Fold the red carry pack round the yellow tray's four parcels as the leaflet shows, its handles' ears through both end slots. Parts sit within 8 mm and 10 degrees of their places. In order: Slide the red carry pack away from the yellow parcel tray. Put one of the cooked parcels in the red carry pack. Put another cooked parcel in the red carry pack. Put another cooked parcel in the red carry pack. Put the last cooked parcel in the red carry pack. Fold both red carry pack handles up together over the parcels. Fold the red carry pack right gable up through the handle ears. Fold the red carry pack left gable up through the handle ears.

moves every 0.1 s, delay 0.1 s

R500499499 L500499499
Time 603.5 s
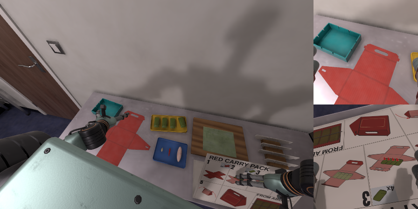C554 R598649255500600500407500538126t500425646i512574647m488574647e626522226 L440641337495561579600505501126t500575645i512426647m488426647e376595247

Lt500502499i500498499m500498499
Lt500510494i500490495m500490495
Lt500519488i500480489m500480489
Lt500523482i500475484m500475484
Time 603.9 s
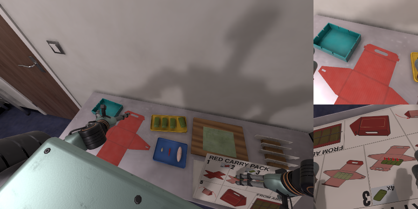C554 R598649255500600500407500538126t500425646i512574647m488574647e626522226 L440641337495562579600506501126t500580643i512421644m488421644e376595247

Lt500519485i500480486m500480486
Lt500511490
hold
hold
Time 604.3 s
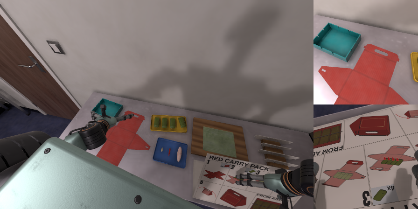C554 R598649255500600500407500538126t500425646i512574647m488574647e626522226 L440641337495562579600506501126t500601626i512399630m488399630e376595247

L499501499
L498507498497502501500
L498515497493504502500
L497527497488508502500
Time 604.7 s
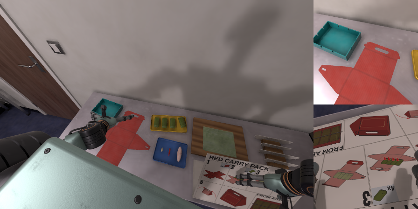C554 R598649256500600500407500538126t500425646i512574647m488574647e626522226 L439643336496564577600507499126t500602626i512398629m488398629e376595248

L496539497484511503500
L495546496481513503500
L496549495479514503500
L496548495480514502500
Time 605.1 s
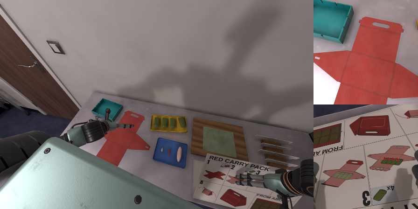C554 R598649255500600500407500538126t500425646i512574647m488574647e626522226 L438661335504580559598509481126t500602626i512398629m488398629e374592253

L497547495482513501500
L498541496487510501500
L499535497492507500500
L499524498496504500500
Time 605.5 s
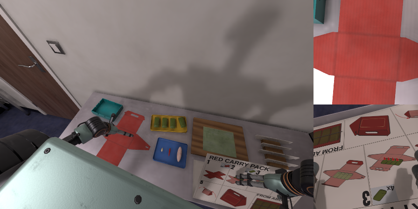C554 R598649255500600500407500538126t500425646i512574647m488574647e626522226 L437681333510592538593504464126t500602626i512398629m488398629e382604251

L499515499
L499507499
hold
L500499499
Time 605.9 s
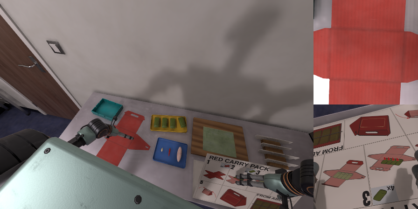C554 R598649255500600500407500538126t500425646i512574647m488574647e626522226 L437687333511593536592504461126t500602626i512398629m488398629e387609249

hold
L500500499
L499505499
L499512499
L500520499
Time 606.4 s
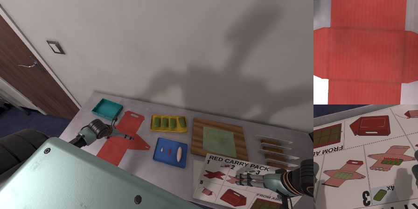C554 R598649255500600500407500538126t500425646i512574647m488574647e626522226 L437689332511593536592504462126t500602626i512398629m488398629e388610248

L500526500
L500528499
L500527499
L499522499
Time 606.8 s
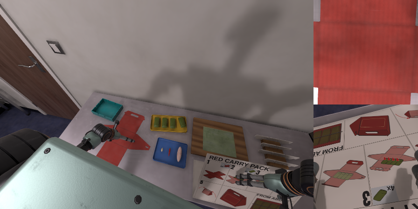C554 R598649255500600500407500538126t500425646i512574647m488574647e626522226 L437700332511593536592503461126t500602626i512398629m488398629e396616246

L499516499
L500510499
L500506499
L500503499
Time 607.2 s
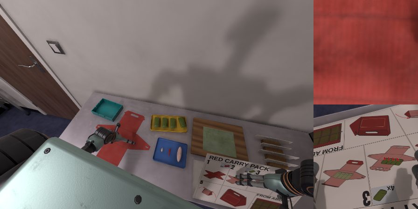C554 R598649255500600500407500538126t500425646i512574647m488574647e626522226 L437707333511593536592504461126t500602626i512398629m488398629e401620245

hold
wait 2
L499500500
L499502499
L498502496
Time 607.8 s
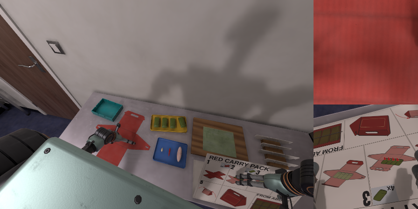C554 R598649255500600500407500538126t500425646i512574647m488574647e626522226 L437707333511593536592503461126t500602625i512398629m488398629e402620245

L497503492
L495503486500499500500
L493503479500498501500
L491502473500498501500
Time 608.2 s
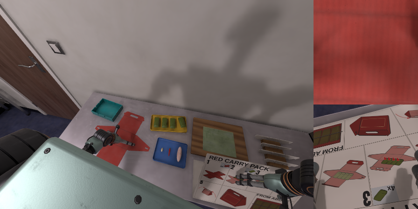C554 R598649255500600500407500538126t500425646i512574647m488574647e626522226 L436708329512593536593503462126t500602625i512398629m488397628e400619243

L489503470500498501500t500499501
L488503469500497501500m500502501
L488503469
L489503468500498501500
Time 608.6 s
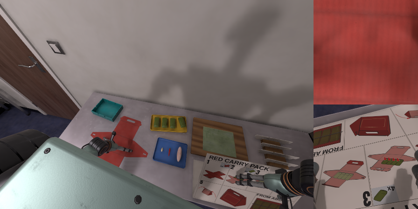C554 R598649256500600500407500538126t500425646i512574647m488574647e626522226 L432708318510593536594503466126t500603625i512398629m488397628e396615236

L489503469500497501500m500501501
L490503471
L491503476500498500500t500498501
L492502482m500501501
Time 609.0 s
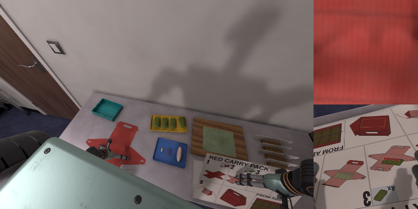C554 R598649256500600500407500538126t500425646i512574647m488574647e626522227 L429708307509593537595503469126t500603625i512398629m488397628e392609229

L494502487
L496502492
Lm500503502
hold
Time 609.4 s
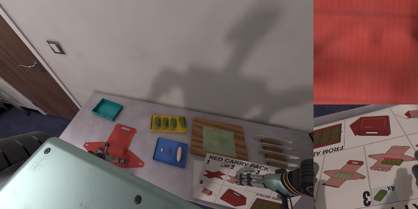C554 R598649256500600500407500538126t500425646i512574647m488574647e626522226 L427708303509593537595503470126t500602626i512398629m488396627e391606226

hold
L498494498
L498485498
L499472500
L499463500t500501500m500498499
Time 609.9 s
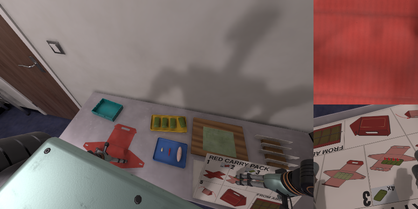C554 R598649256500600500407500538126t500425646i512574647m488574647e626522226 L427705302508593537595503470126t500601626i512398629m488400630e389604226

L500460500
L500460499m500498499
L500467499
L500477500
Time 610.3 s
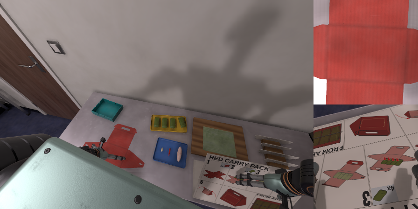C554 R598649256500600500407500538126t500425646i512574647m488574647e626522226 L427689302508593537595503470126t500602626i512398629m488398629e375589236

L500488500
L501495499
hold
hold
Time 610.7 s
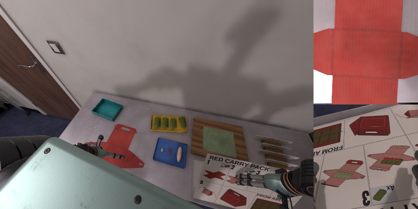C554 R598649255500600500407500538126t500425646i512574647m488574647e626522226 L427682302508593537595503470126t500602626i512398629m488397629e370581244

hold
hold
Lt500499501i500501501m500502501
Lt500493507i500508506m500508506
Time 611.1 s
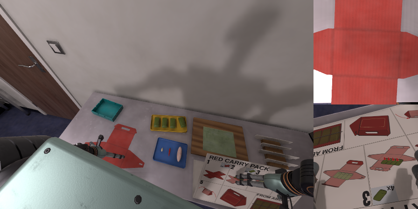C554 R598649256500600500407500538126t500425646i512574647m488574647e626522226 L427682302508593537595503470126t500602626i512398629m488398629e370581245

Lt500483514i500518513m500518513
Lt500477517i500524515m500523515
Lt500479514i500522513m500522513
hold
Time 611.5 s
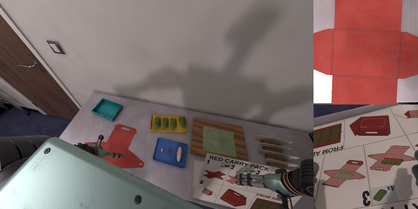C554 R598649256500600500407500538126t500425646i512574647m488574647e626522226 L427682302508593537595503470126t500585640i512416641m488416642e370581245

Lm500507503
hold
hold
R500491500t500508500i500492500m500492500
R500482501t500512500i500488500m500488500
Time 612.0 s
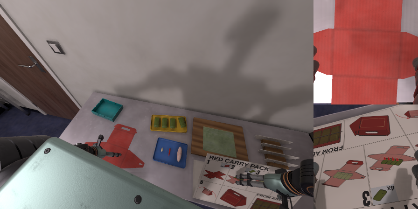C554 R598649256500600500407500538126t500425646i512574647m488574647e626522226 L427682302508593537595503470126t500575646i512426647m488426647e370581245

R501472501t500511500i500489500m500489500
R501465501t500509499i500490499m500490499
R501461501t500507500i500489500m500489500
R501462502t500506500i500489500m500489500
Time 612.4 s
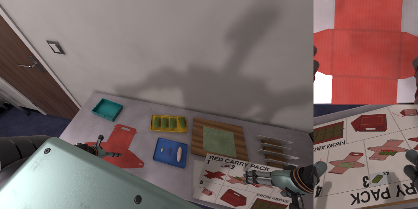C554 R598638257500600500408500538106t500438646i512561647m488561647e628522211 L427682302508593537595503470126t500575646i512426647m488426646e370581245

R501468502t500506500i500488500m500488500
R501478501t500507500i500489500m500489500 L499500500
R500488500t500507500i500489500m500489500
Rt500508500i500488500m500488500
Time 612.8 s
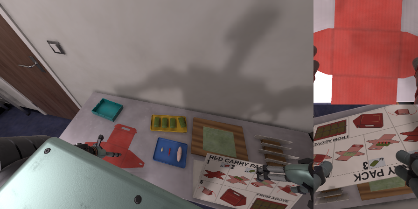C554 R599625258500600500407500538084t500445646i512547647m488547647e629524198 L427682303508593537595503470126t500575646i512426647m488426646e370581245

R500499499t500508500i500488500m500488500
Rt500509500i500490500m500490500
Rt500509500i500495500m500495500
Rt500509500i500496500m500496500
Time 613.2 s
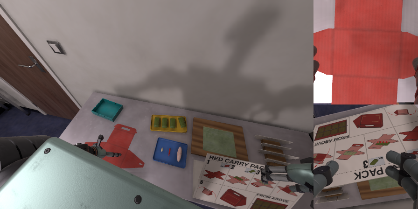C554 R599624258500600500407500538062t500455646i512534647m488534647e629524197 L427683302508593537595503470126t500575646i512426647m488426646e370581245

Rt500511500i500498500m500498500
Rt500507499i500492499m500492499
Rt500503500i500499500m500499500 B500501503
Rt500507499i500496499m500496499 B498502509
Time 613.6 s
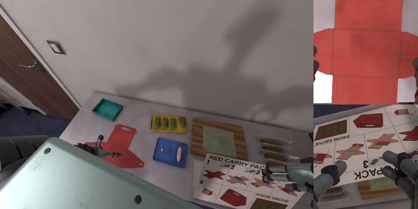C554 R599624258500600500408500538047t500466646i512530647m488530647e629524197 L427683302508593537595503470126t500575646i512426647m488426646e370581245

Rt500502500i500503500m500503500 B496504518
Rt500501500 B495507527
B494509537
B492511546
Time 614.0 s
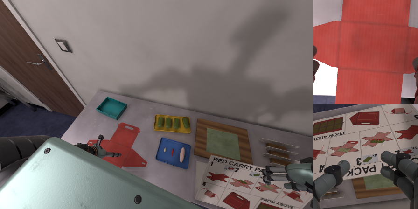C554 R599624258500600500407500538042t500470645i512529646m488529646e628524197 L427682302508593537595504470126t500575646i512426647m488426646e369581245

B490512553
B488514559
B487515566
R499499498 B486517571
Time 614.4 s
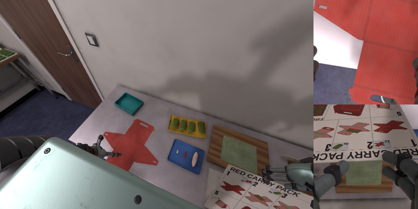C554 R599624258500600500408500538044t500469645i512530646m488530646e628524196 L427683302508593537595503470126t500575646i512426647m488426646e369581244

B486518576
B485518577
B484518580
B483519585
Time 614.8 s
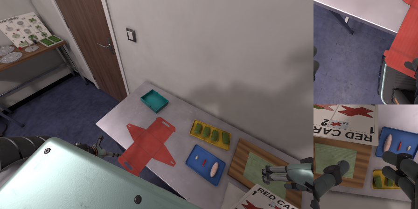C554 R599624258500600500408500538044t500469645i512530646m488530646e629524197 L427683302509593537595503470126t500575646i512426647m488426646e370581245

B484519583
B484519582
B485519581
B486518577
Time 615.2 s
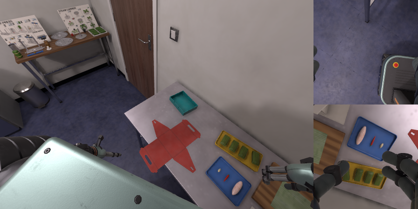C554 R599624258500600500408500538044t500469645i512530646m488530646e629524197 L427683302508593537595503470126t500575646i512426647m488426646e370581245

B486517572
B487515567
B488514562
B489513556
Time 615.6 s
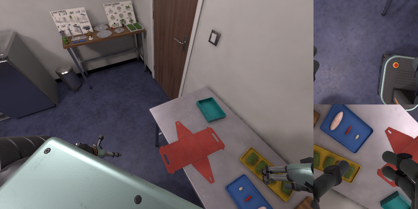C554 R599624258500600500408500538044t500469645i512530646m488530646e629524197 L427683302509593537595503470126t500575646i512426647m488426646e370581244

B491512548
B493510541
B494507532
B496505522
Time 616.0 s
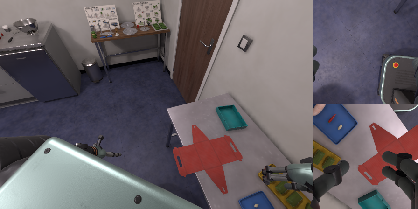C554 R599624258500600500408500538044t500469645i512530646m488530646e629524197 L427683302509593537595503470126t500575646i512426647m488426646e370581245

B498503513
hold
hold
hold
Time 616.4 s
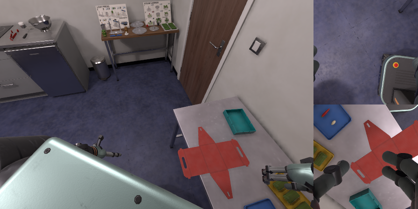C554 R599624258500600500408500538044t500469645i512530646m488530646e629524197 L427683302509593537595503470126t500575646i512426647m488426646e370581245

hold
hold
hold
R501499500
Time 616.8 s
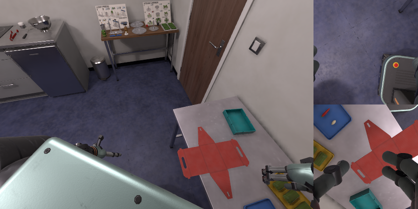C554 R599624258500600500407500538044t500469645i512530646m488530646e629524197 L427682302508593537595503470126t500575646i512426647m488426646e369581245

R505499504502501499500
R512498509503502498500
R519497514505503498500
R527496518507504497500
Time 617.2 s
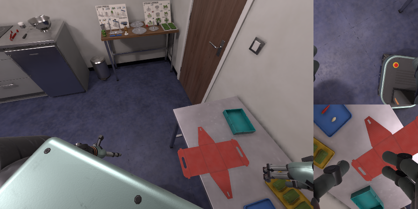C554 R601624260501600502408500539044t500469645i512530646m488530646e629525197 L427683302508593537595503470126t500575646i512426647m488426646e370581245

R534496521508506496500
R542495522509508496500
R548494522510509495500
R554494521510510495500
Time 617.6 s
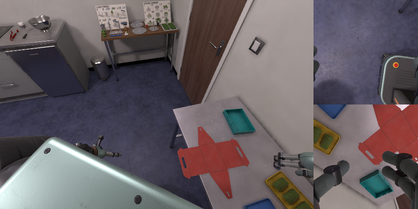C554 R616622269507599512412500547044t500469645i512530646m488530646e630534191 L427683302508593537595503470126t500575646i512426647m488426646e370581245

R558496516509512494500
R562499512508514494500e500532490
R563503506508515495500e499541491 Le500500500
R562508499506515496500e497545493
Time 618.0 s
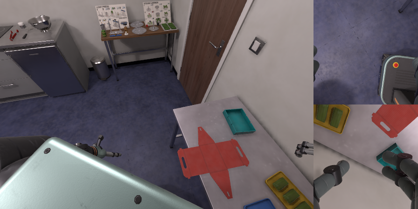C554 R641620277517596524421499562044t500469645i512530646m488530646e631548185 L427682302508593537595503470126t500575646i512426647m488426646e369580246

R558514492504515498500
R554523486502516500500
R545530483501516501500
R536537482499515502500
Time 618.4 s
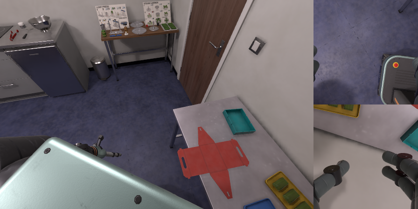C554 R666627274524594525437496578044t500469645i512530646m488530646e629569184 L427683303508593537595503470126t500575646i512426647m488426646e369581245

R527541481497514504500
R516546482496512506500
R507549483495510507500
R499550485495509507500
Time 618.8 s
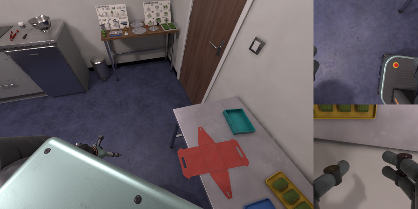C554 R679645266522596517454495589044t500469645i512530646m488530646e624586189 L427683302508593537595503470126t500575646i512426647m488426646e369581245

R492547488494508508500
R487543491494506508500
R484538494495504508500
R483532495496503507500
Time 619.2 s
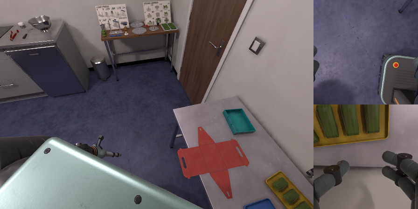C554 R676666261511599507465497594044t500469645i512530646m488530646e618600197 L427682302508593537595503470126t500575646i512426647m488426646e369581245

R484526497496502506500
R486520498497501504500
R490512499498501503500
R494506498
